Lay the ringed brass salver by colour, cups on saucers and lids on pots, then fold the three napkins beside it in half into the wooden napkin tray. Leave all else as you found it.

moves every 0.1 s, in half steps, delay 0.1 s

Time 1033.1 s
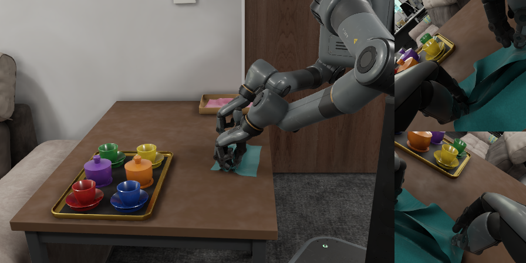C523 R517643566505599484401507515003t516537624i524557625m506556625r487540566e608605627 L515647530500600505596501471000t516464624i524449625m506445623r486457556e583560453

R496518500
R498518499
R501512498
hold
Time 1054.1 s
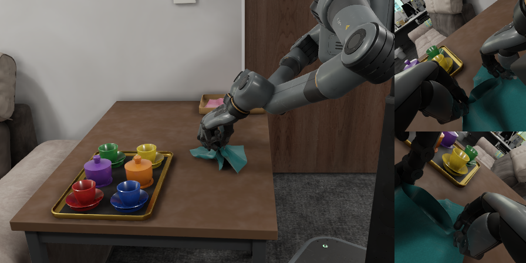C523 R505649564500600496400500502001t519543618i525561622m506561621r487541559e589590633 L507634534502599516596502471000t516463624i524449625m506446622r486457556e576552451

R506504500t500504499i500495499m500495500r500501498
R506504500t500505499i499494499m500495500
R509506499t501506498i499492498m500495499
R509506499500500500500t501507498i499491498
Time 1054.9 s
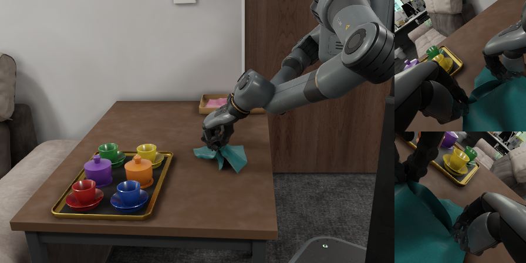C523 R507648564499600496400499502000t518546619i525560624m506555622r486543557e590591634 L507634534502599516596502471000t516463624i524449625m506446622r486457556e576552451

hold
R506506500500500500500
R504506501
hold
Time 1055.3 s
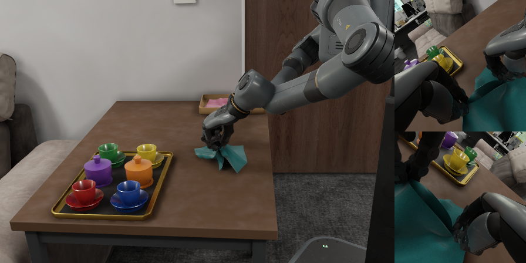C523 R507648564498600496400498502000t518546620i525559624m506554622r486543557e591591635 L507634534502599516596502471000t516463624i524449625m506446622r486457556e576552451

hold
Ri499488496
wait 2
Rt501511495
R504504501
hold
R502502501
Rm500494497
R502498501
R502494501498500499500
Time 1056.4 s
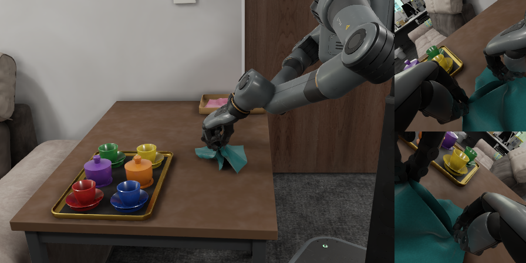C523 R507648564499600496400499502000t518546620i525558624m506553622r486543557e591591635 L507634534502599516596502471000t516463624i524449625m506446622r486457556e576552451

R500490500
R500486500496500500500m500494497
R499482502494500500500
R500480504494498500500
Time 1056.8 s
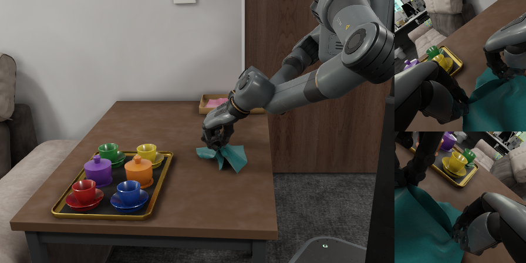C523 R508646564499600493400499502000t518546620i524558624m506553622r486543557e591591636 L507634534502599516596502471000t516463624i524449625m506446622r486457556e576552451

R500478504493498502500i499489496
R500476504493498502500
R498474506494500500500
R498474506494500500500t501512495m500493497
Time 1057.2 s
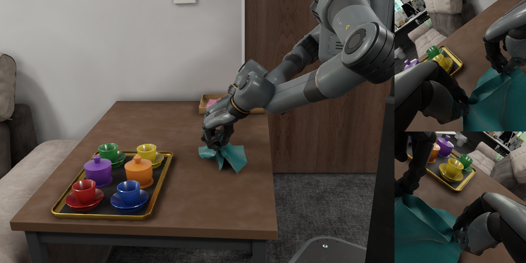C523 R508641565498599488400498501000t518546620i524558624m506553622r486543557e592591639 L507634534502599516596502471000t516463624i524449625m506446622r486457556e576552451

R500478504494500500500
R500482504494498500500i499488496
R499486502496498500500
hold
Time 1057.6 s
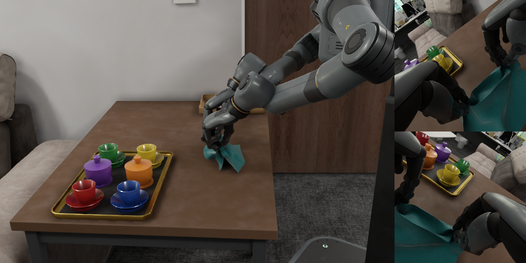C523 R507636566499599483400499500000t518545620i524557624m506553623r486543557e593590641 L507634534502599516596502471000t516463624i524449625m506446622r486457556e576552451

Rt501513495m500493497
hold
Rt501514494i499488495
Rm500492496
Ri499487495
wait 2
R504490506497504501500 L499492504502502501500
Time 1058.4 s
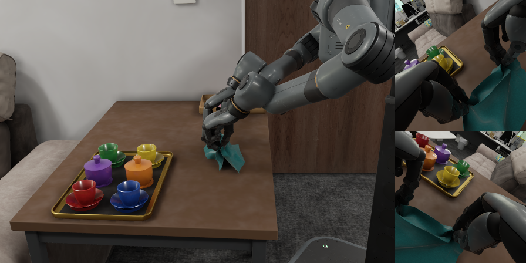C523 R507636565498599483400499500000t518545621i524556625m506552623r486543557e593590642 L507634534502599516596502471000t516463624i524449625m506446622r486457556e576552451

R508480512497508501500e507498515 L496482509503504499500
R514466520496512500500 L496468518505506498500
R516456525493516502500 L497460525507508498500
R520460531495520502500 L497462531507512498500
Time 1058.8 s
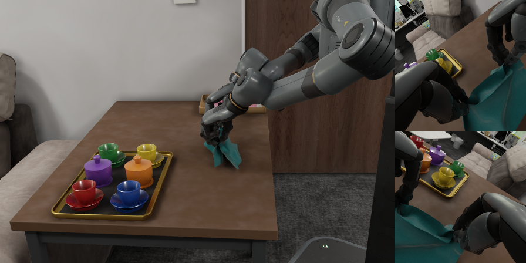C523 R509631568497598481400498506000t518545621i524556625m506552623r486543557e595590644 L506630536503598518595503469000t516463624i524449625m506446622r486457556e574549451

R521468534497522503500 L495468537506516500500e454468504
R523480536497524501500 L491480541504520500500e441474508
R522488538497526501500 L489490547503522499500e438484511
R522492538499526502500 L487494551504522501500e434486516
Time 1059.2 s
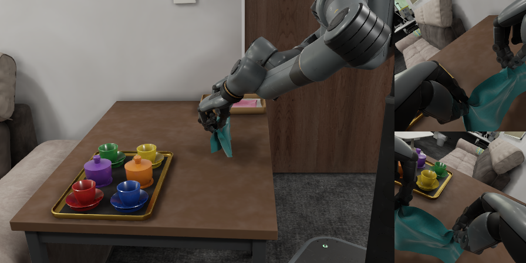C523 R513624575491597478403496523000t518545621i524556625m506552623r486543557e600592648 L505623544506597522591504458000t516463624i524449625m506446622r486457556e565543451

R523494541499526502500 L489496551504524501500e430486521
R524496539499526502500 L491496552502524501500
R524496539501528503500t502514494 L490496554502524501500
R520494538502528501500e520506503 L492496555503524499500
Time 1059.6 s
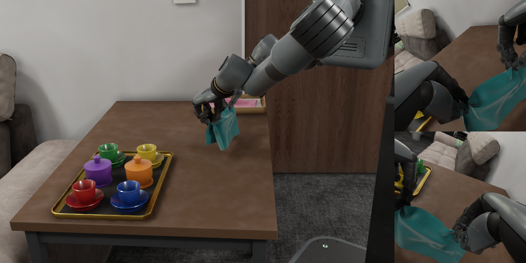C523 R518622584485597480409495542000t518546621i524555624m506552623r486543557e607595650 L502622556510597522582505442000t516463624i524449625m506446622r486457556e550540456

R520496538500528500500e518506504 L495494554503524499500
R518496537499526502500 L495494554502524501500
R518498537499526502500 L493494553502524501500
R517496534500526500500 L492494555502524501500
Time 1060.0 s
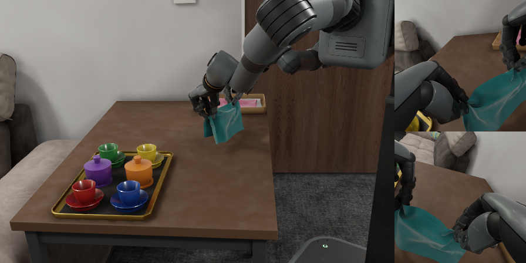C523 R522621592480597483420494560000t518546621i524555624m506552623r486543557e612597651 L501622568514597521570506428000t516463624i524449625m506446622r486457556e535536464

R518498532502526501500m500492496 L492494555504524501500
R517498530502526501500 L495496554504524501500
R517500530500528500500 L497496554502524501500
R517500528500526500500t501514494 L498498555502524501500
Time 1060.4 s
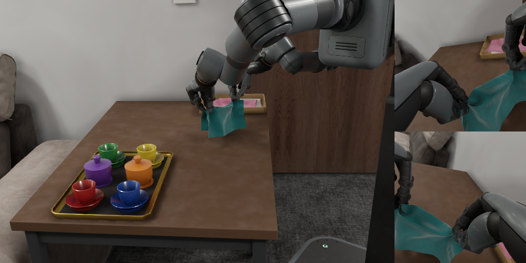C523 R526621600476596488434493574000t518546621i524555624m506552623r486543557e615600649 L500621579517596520555507417000t516463624i524449625m506446622r486457556e526539470

R516502525502526501500e507504494 L499500553502526501500
R514502525502526501500e503504493 L499500553500526500500
R514502525502526501500e504506491 L499500553500526500500
R514504525502526501500 L501500554502526501500
